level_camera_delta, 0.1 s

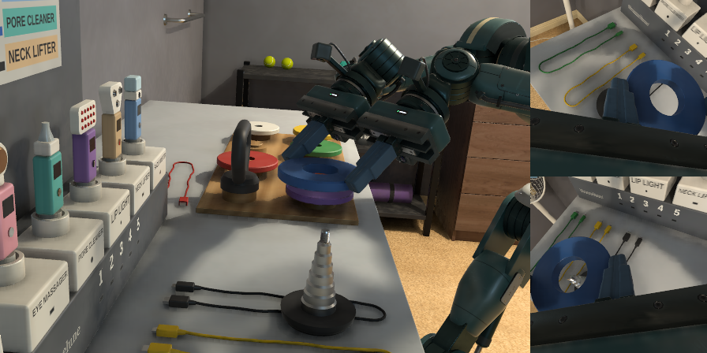R 54 231 836, -64 62 -46, -59 0 81, 0. L 132 230 730, -64 61 -47, -59 0 81, 0. Base. Camera 434, 2 30 95, 100 -6 0

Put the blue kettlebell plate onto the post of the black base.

R521521462496496499501 L501522484502504502500 B500500500
